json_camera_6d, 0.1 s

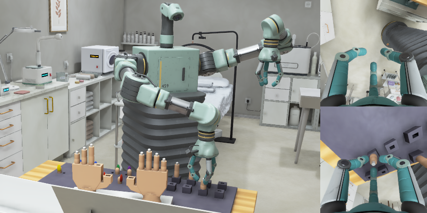R 158 262 1511, -4 97 22, -23 -22 95, 30, tips 0 -22 147, 20 12 146, -20 12 146. L 455 -102 1759, -4 98 22, -89 7 -46, 39, tips 0 27 147, 24 -14 147, -24 -14 147. Base. Camera 653, 4 -98 -22
{"right": {"position": [0.158, 0.262, 1.511], "rotation": [-0.971, 0.015, -0.237, -0.234, -0.222, 0.946], "gripper": 0.030, "thumb": [0.000, -0.022, 0.147], "index": [0.020, 0.012, 0.146], "middle": [-0.020, 0.012, 0.146]}, "left": {"position": [0.455, -0.102, 1.759], "rotation": [0.462, 0.211, -0.861, -0.886, 0.068, -0.459], "gripper": 0.039, "thumb": [0.000, 0.027, 0.147], "index": [0.024, -0.014, 0.147], "middle": [-0.024, -0.014, 0.147]}, "base": [0.000, 0.000, 0.000]}

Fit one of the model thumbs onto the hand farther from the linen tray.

{"right": {"position": [0.158, 0.278, 1.515], "rotation": [-0.971, 0.016, -0.237, -0.234, -0.221, 0.947], "gripper": 0.021, "thumb": [0.000, -0.016, 0.147], "index": [0.016, 0.010, 0.146], "middle": [-0.016, 0.010, 0.146]}, "left": {"position": [0.454, -0.102, 1.759], "rotation": [0.462, 0.211, -0.861, -0.886, 0.070, -0.458], "gripper": 0.040, "thumb": [0.000, 0.027, 0.147], "index": [0.024, -0.014, 0.147], "middle": [-0.024, -0.014, 0.147]}, "base": [0.000, 0.000, 0.000]}
